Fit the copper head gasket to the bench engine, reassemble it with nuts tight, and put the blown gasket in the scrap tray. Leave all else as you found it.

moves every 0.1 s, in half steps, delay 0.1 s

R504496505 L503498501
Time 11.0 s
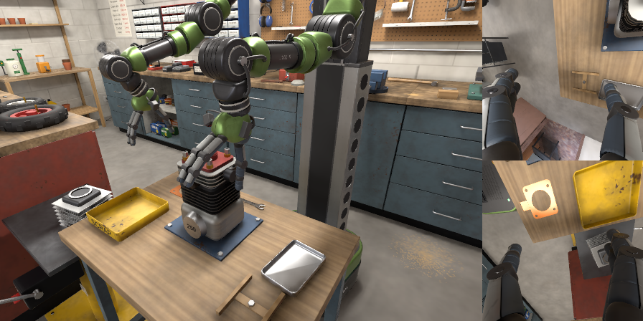C525 R423575471500600500427500432126t500425646i512574647m488574647e471489513 L486565372465588467564548560126t500575645i512426647m488426647e558503439

B504503505
B513510516
B524519530
B532527541
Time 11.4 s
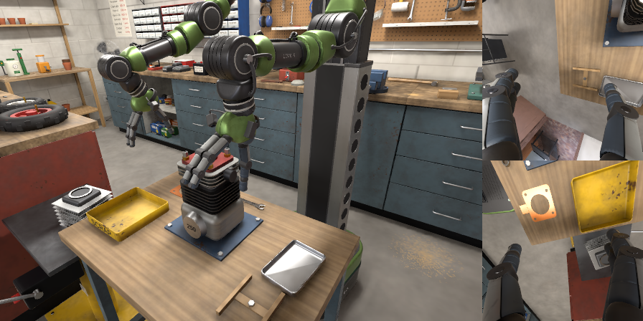C525 R424574464501600500429500430126t500425646i512574647m488574647e471488509 L490564368466588466562548562126t500575645i512426647m488426647e559503437

B535530545
B533528542
R505496502 B525521532
B513510517
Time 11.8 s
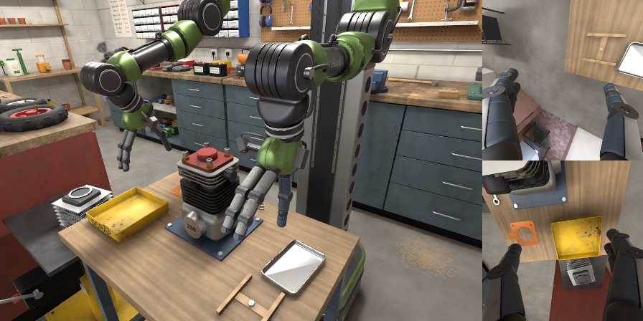C525 R433575425500600501438501422126t500425646i512574647m488574647e473488478 L509567336471588463555547569126t500575645i512426647m488426647e569502417

hold
hold
hold
hold
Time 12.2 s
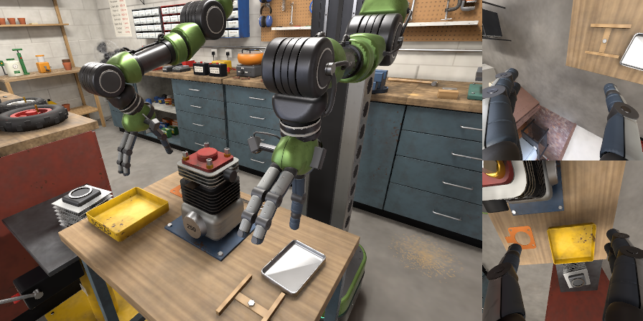C525 R434574423500600500439500421126t500425646i512574647m488574647e475490472 L512564337471588462553548570126t500575645i512426647m488426647e572504414

hold
hold
hold
hold
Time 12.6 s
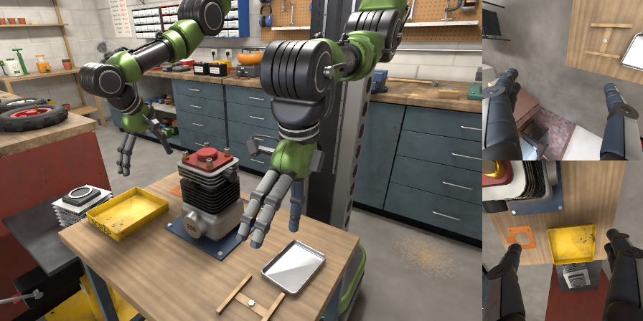C525 R434575421500600501439501421126t500425646i512574647m488574647e474488471 L512566334471588462553547570126t500575645i512426647m488426647e572502413

hold
hold
hold
hold
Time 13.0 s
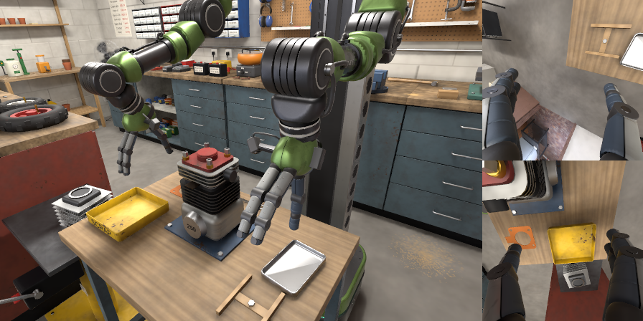C525 R434574423500600500439500421126t500425646i512574647m488574647e475489471 L512565336471588462553548570126t500575645i512426647m488426647e572503413

R481496501498520510500 L489492520504488498500t500497500i500503500m500503500
R459492506493544520500 L475482545507472497500t500489500i500511500m500511500
R432484518490574532500 L456468577511456495500t500488500i500512500m500512500
R420474531488594538500 L444460599513444495500t500489500i500511500m500511500
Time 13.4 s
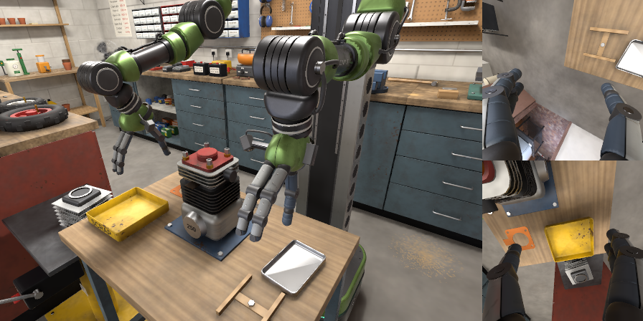C525 R430574422494600499429495429126t500425646i512574647m488574647e474490473 L510564339475589462548546575117t500568646i512434647m488434647e571503414

R420464547487608536500 L436454611516436496500t500489500i500511500m500511500
R429456558485616530500 L433454615518432497500t500489500i500511500m500511500
R448448567483618522500 L434456612522430500500t500489500i500511500m500511500
R466442575483620516500 L435456610522432501500t500489500i500511500m500511500
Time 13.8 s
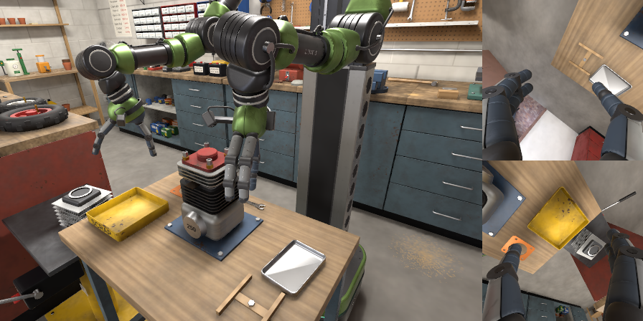C525 R416569429474597501405475482126t500425646i512574647m488574647e476500484 L499557356491593463519538591089t500554646i512447647m488447647e565503420

R491434582482620508500 L435456610521432504500t500489500i500511500m500511500
R512428586480620500500 L435454610519432505500t500489500i500511500m500511500
R537422589478620488500 L436454611518430506500t500489500i500512500m500512500
R556416587474616480500 L438454611518430508500t500488500i500512500m500512500
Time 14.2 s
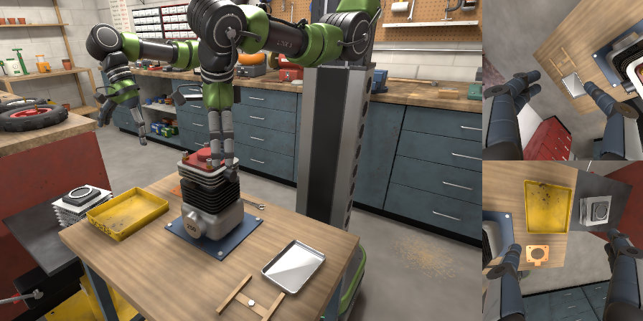C525 R414558442474596509416473548126t500425646i512574647m488574647e481510497 L488550374501596473482527595063t500541646i512460647m488460647e560502424

R572416578474606474500 L438456611517436510500t500488500i500512500m500512500
R581418568476592473500 L440458610518446512500t500487500i500513500m500513500
R573432550478570474500 L440462610516464513500t500488500i500513500m500513500
R560448535485550480500 L442466611516484513500t500493498i500505499m500505499
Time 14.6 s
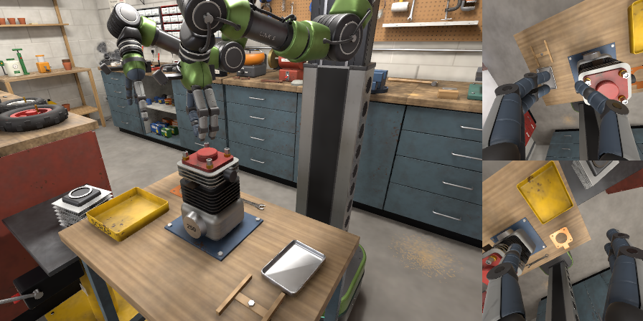C525 R425545454492600505456492589126t500425646i512574647m488574647e489518509 L477543392504598483449517584033t500526646i512475647m488475647e557503430

R538468519490530487500 L442472611516514513500t500496499i500503499m500503499
L445478607515542511500t500494498i500505498m500505498
L452486594515566509500t500487496i500511497m500510497
L462492579512576508500t500499500i500501500m500501500
